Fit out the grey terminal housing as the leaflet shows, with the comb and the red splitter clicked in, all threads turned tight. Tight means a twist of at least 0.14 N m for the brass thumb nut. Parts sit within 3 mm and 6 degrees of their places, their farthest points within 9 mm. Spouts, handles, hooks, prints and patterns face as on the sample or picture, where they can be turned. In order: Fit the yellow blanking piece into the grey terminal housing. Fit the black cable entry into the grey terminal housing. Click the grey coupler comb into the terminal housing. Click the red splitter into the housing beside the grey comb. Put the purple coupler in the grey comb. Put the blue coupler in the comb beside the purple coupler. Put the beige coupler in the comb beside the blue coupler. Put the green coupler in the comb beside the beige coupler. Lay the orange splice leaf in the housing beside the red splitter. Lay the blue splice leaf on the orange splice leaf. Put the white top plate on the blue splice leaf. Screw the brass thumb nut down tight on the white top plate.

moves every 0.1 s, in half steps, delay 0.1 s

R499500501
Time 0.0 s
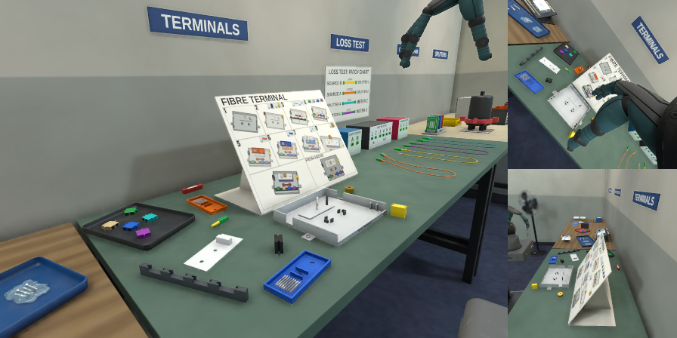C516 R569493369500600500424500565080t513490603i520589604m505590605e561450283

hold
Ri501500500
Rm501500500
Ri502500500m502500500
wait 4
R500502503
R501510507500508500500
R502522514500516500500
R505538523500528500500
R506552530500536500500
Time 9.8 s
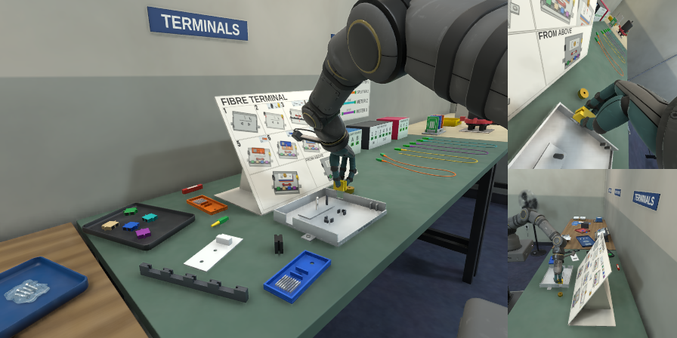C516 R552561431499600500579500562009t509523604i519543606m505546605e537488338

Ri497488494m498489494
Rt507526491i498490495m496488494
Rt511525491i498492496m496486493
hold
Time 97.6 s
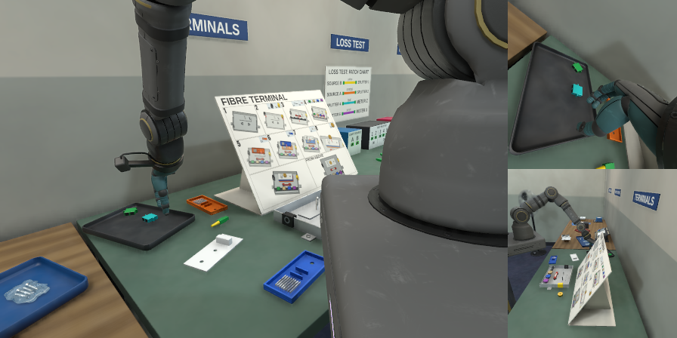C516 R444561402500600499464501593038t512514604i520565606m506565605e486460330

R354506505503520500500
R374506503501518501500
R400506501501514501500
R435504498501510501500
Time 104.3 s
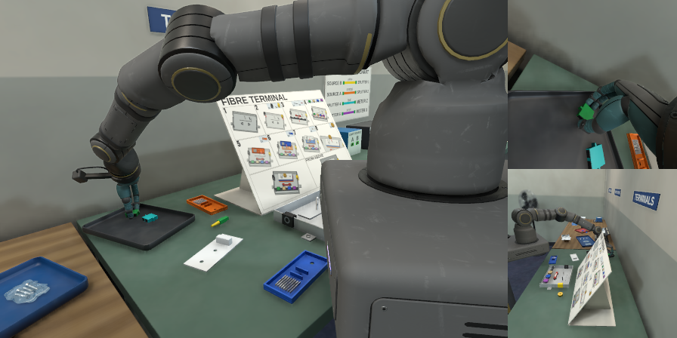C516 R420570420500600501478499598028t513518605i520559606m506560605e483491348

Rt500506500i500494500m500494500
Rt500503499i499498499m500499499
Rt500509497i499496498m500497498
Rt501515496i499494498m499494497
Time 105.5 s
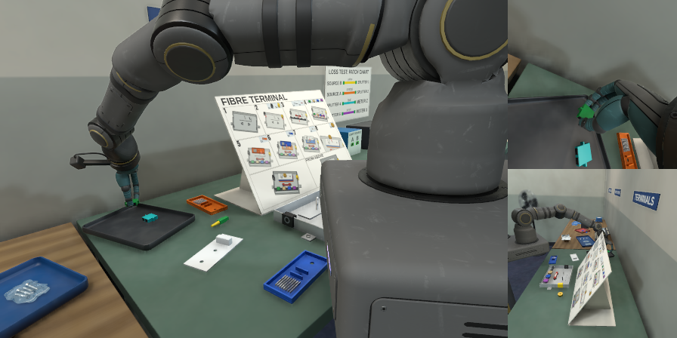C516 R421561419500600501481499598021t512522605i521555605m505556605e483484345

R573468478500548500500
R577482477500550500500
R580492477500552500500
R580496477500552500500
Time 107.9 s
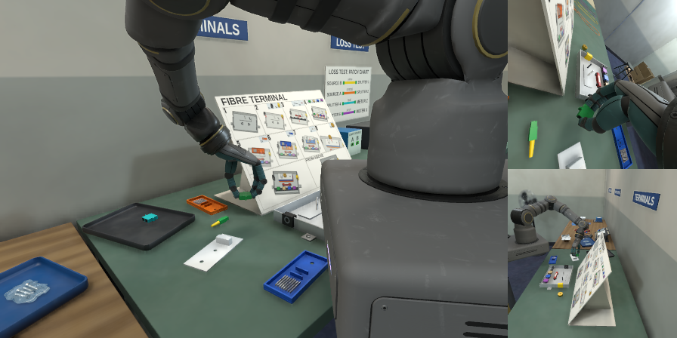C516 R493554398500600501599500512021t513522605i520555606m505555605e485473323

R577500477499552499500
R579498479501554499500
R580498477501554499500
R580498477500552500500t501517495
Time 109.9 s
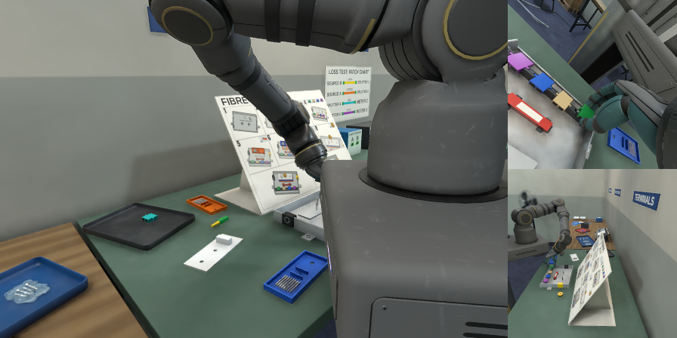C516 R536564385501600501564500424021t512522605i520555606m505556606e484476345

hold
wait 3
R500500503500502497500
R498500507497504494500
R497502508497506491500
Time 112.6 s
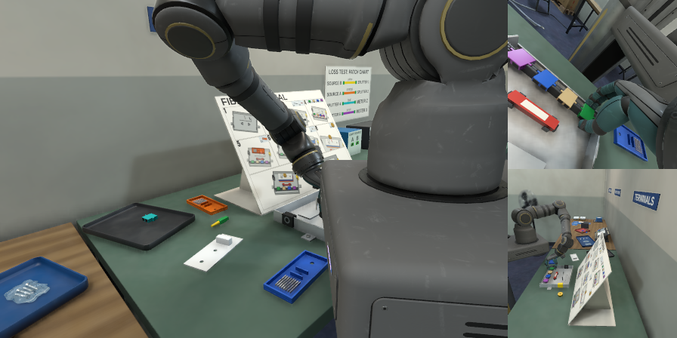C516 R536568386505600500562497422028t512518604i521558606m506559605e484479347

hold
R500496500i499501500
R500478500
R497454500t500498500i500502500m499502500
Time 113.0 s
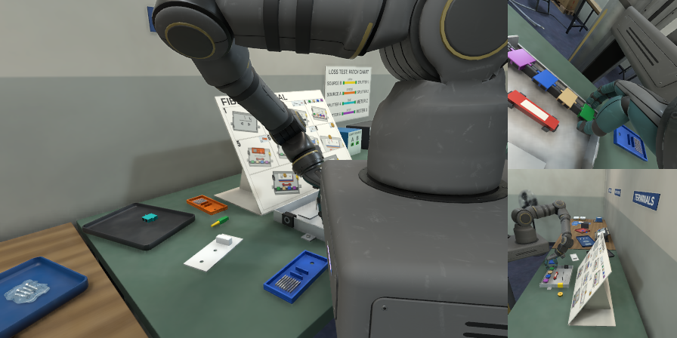C516 R536568386505600500562497422035t512516604i520563606m506563605e484479347

R482432501500492500500t500492500i500507500m499507500
R460424499499482501500t500487500i500513500m500513500e505456444
R434436496500470503500t500487500i500512499m500512499e505462424
R411456496500460503500
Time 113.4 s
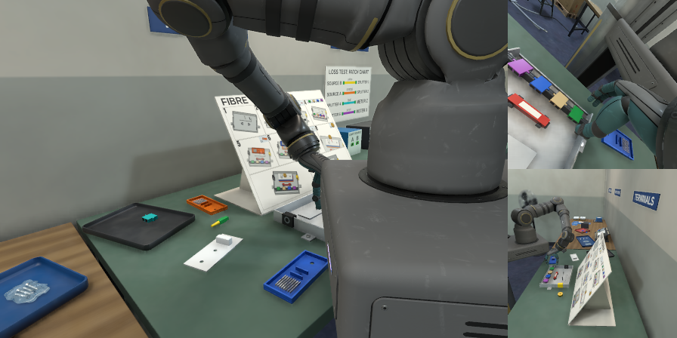C516 R533558386504600500566497425052t512507604i520572606m505572606e484474343

R396478494500454503500m500503500
R390490493499450501500m500501500
R387496493499450501500
R388498495499448501500
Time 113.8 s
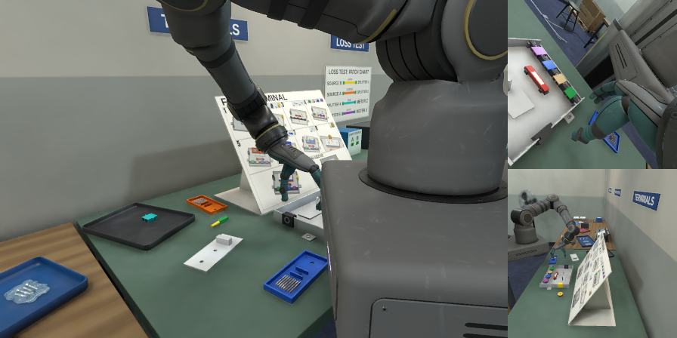C516 R517554385503600501582498443063t512501604i520577605m505577605e485470330

R387500496500450503500
R387500496500448503500
R390500499500450503500e504512469
R394500503499448501500e501516477
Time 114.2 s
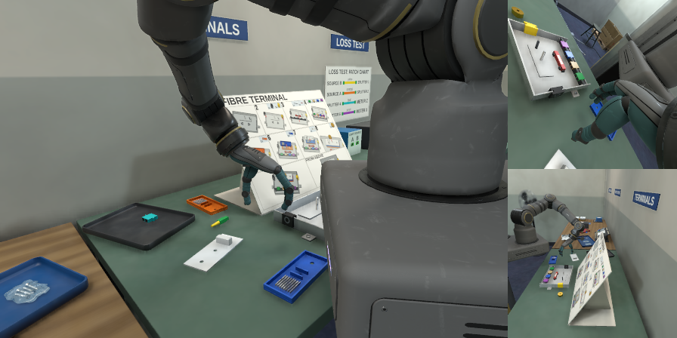C516 R500554384502600501595498468064t512501604i520577605m505577605e486470323

R400500514497450503500e498518489
R406500525499450501500
R415500538499450501500
R423500550499448501500
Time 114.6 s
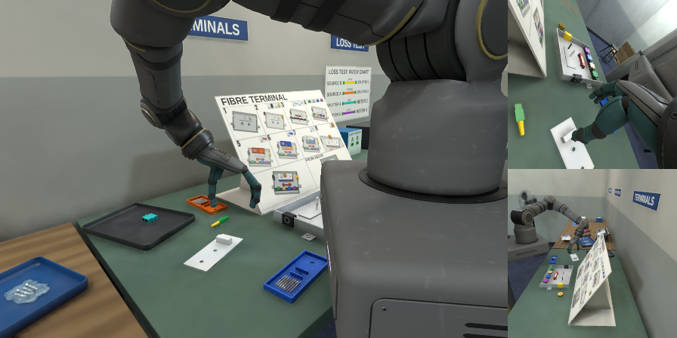C516 R484554387501600501600499495064t512501604i520577605m505577605e486473320

R433500563499448501500
R441500577499448501500
R450500593501450501500
R461500605501450501500
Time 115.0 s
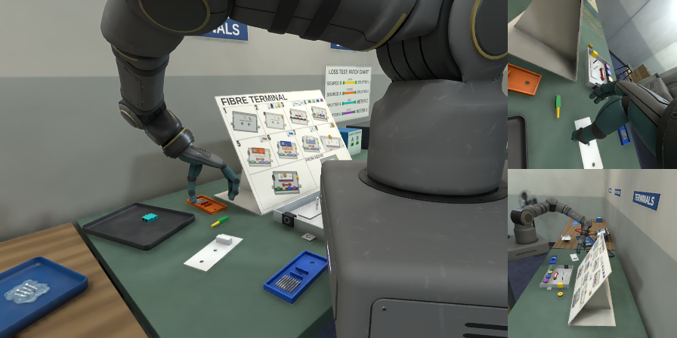C516 R474554396501600500597499522064t512501604i520577605m505577605e484476324

R468500615501448501500
R470500621500448500500
R473504624500448500500
R476512621501452499500
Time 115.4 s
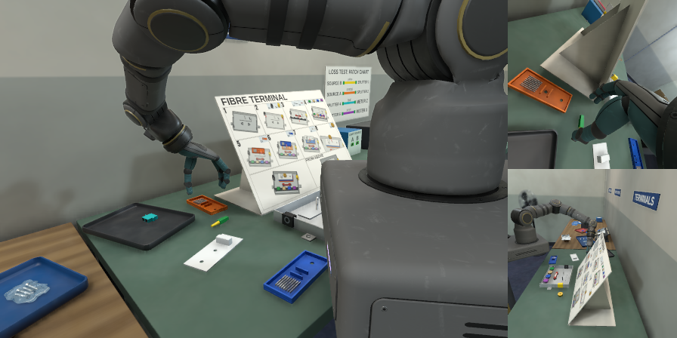C516 R468554414501600500588499548064t512501604i520577605m505577605e483479334

R481532600503460500500
R488550575501470501500
R493554545501482501500
R496546523
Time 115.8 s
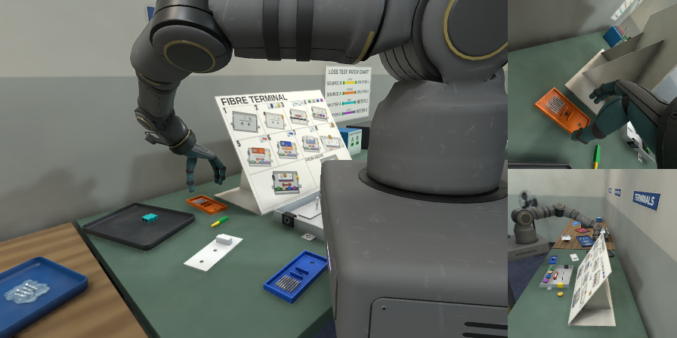C516 R465559429501600501576499565064t512501604i520577605m505577605e483483345

R500530508
hold
hold
hold
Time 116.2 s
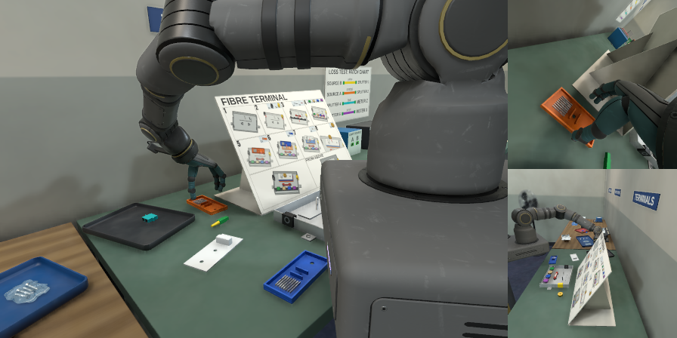C516 R465564430501600501574499567064t512501604i520577605m505577605e483487347

hold
R499512501
R497526500
R496534501
R499532501
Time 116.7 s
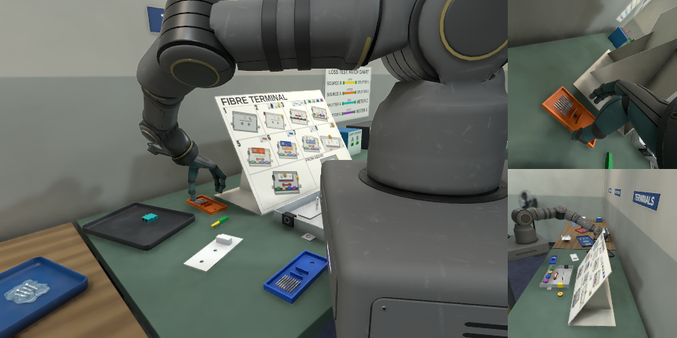C516 R465565430501600501574499567064t512501604i520577605m505577605e483488348

R499530501
R500526500t500504500i500495500m500497500
Rt500506500i500493500m500495500
Ri500493500m500495500
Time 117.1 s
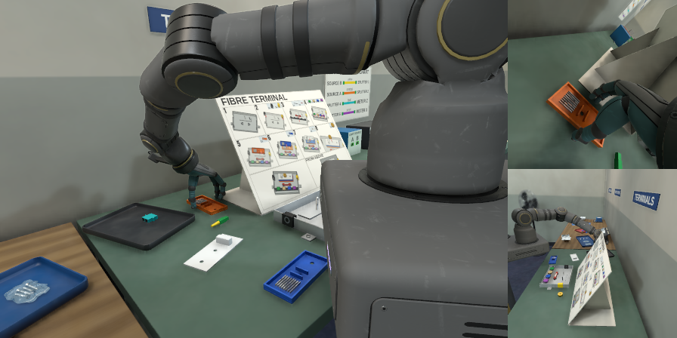C516 R465570431501600501574499567063t512501604i520576605m505577605e483491349

Rt500506500i500493500m500495500
Rt500505500i500494500m500495500
Rt500505500i500495500m500495500
Rt501500500i500500501m500495500
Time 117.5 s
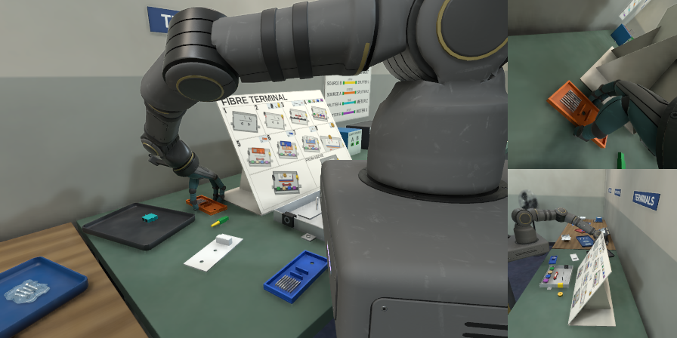C516 R465571430501600501574499567050t512507604i520568605m505571605e483492349

Rm500495500
Rt500505500i499498500m500499500
Rt500512499i499494499m500497499
Rt500519499i499491499m500495499
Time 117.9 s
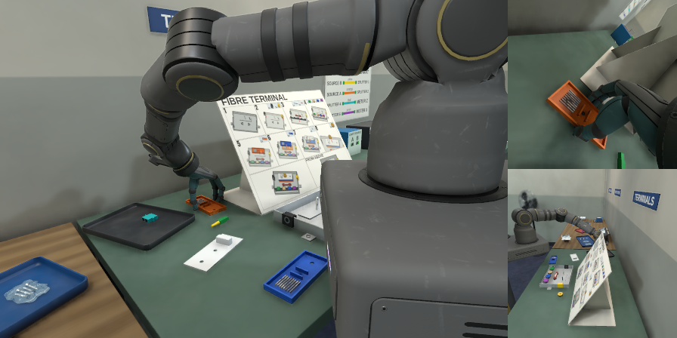C516 R465571430501600501574499567049t513506604i520568606m505567605e483492349

R500496500t501519498m500493498
R500476500t501519498i500491499m500492498e497490494
R500452500500498500500t501518498i499490499e496478484
R497422494499496501500
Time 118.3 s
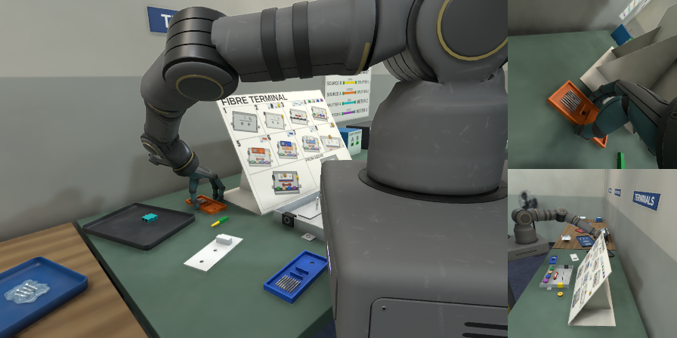C516 R465571430501600501574499567046t513508604i520567605m505568605e483491349

R494406481499490501500
R486416458497478500500
R479438437499464499500
R474464423499456499500
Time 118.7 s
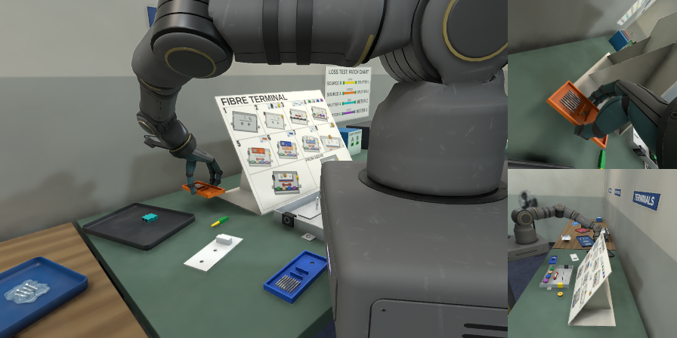C516 R464558428500600501571500570046t512508604i520567605m506567605e483483343

R473482418500454500500
R476492427500460500500
R481496441500468500500
R487498463499480499500
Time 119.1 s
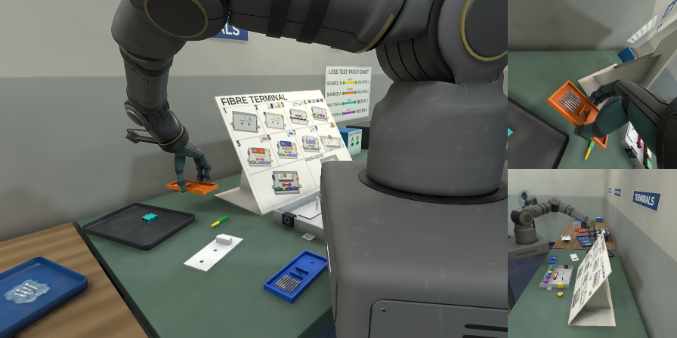C516 R460554416500600500553500585046t512508604i520567605m506567605e484475330

hold
hold
R499500499499498501500
hold
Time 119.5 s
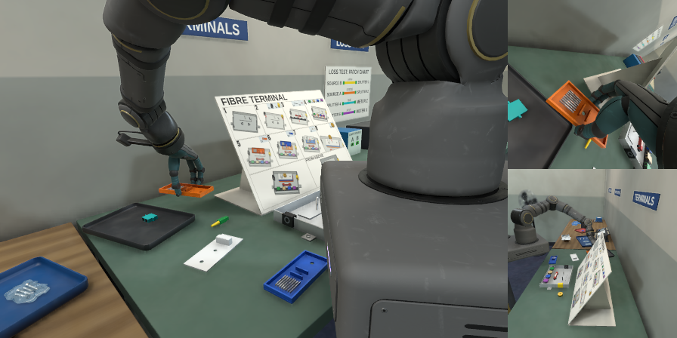C516 R458554412501600500545500589046t512508604i520567605m506567605e485473326

hold
R500500500500500500500
B499500500
B493502500
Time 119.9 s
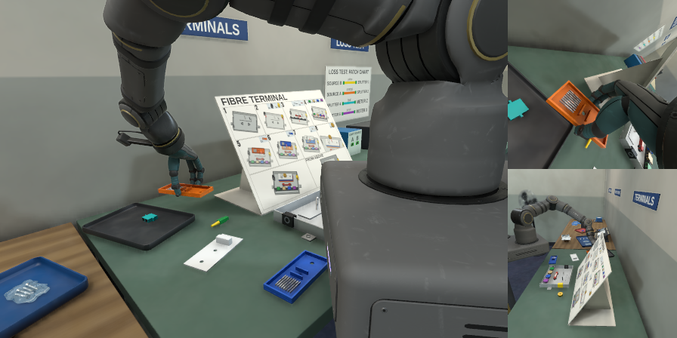C516 R458554411500600500545500589046t512508604i520567605m506567605e485473326

B481505500
B467508500
B454510500
B445512500
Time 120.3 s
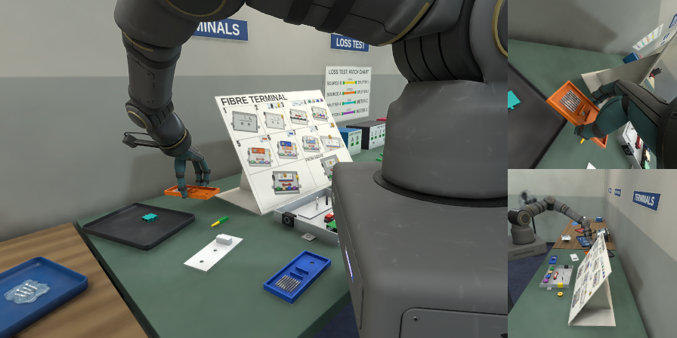C516 R464554409500600500545500589046t512508604i520567605m506567605e492473323

B440514500
B438515500
B440514500
B445512500
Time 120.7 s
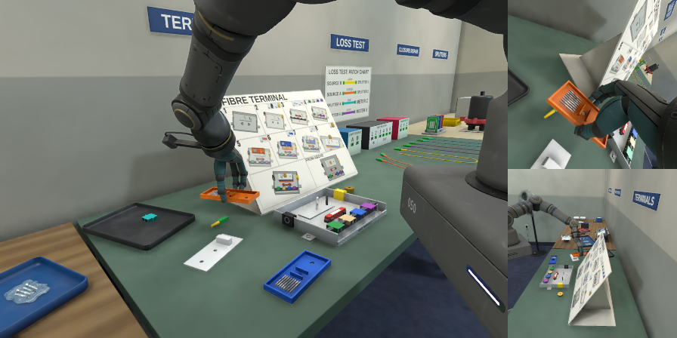C516 R487554399500600500545500589046t512508604i520567605m506567605e514473313

R500500503 B454510500
B465508500
B479505500
B492502500
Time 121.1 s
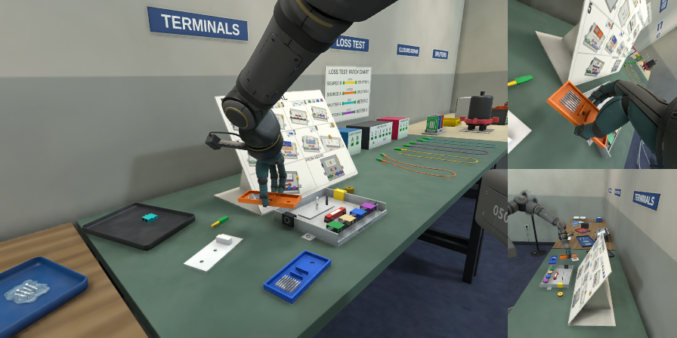C516 R506553391500600500545500589046t512508604i520567605m506567605e533473306

hold
hold
hold
hold
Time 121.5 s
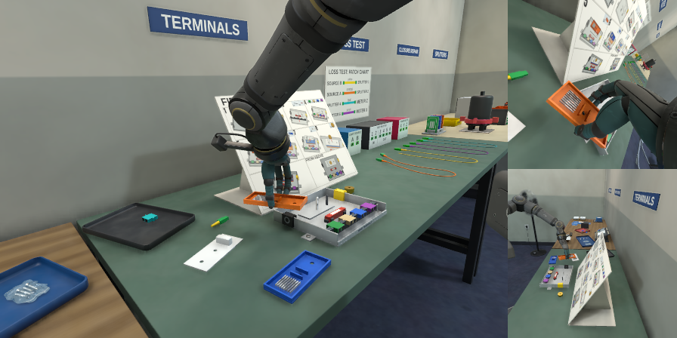C516 R508554390500600500545500589046t512508604i520567605m506567605e535473305

hold
R505500506500492500500
R512500513500482500500
R523500522500470500500
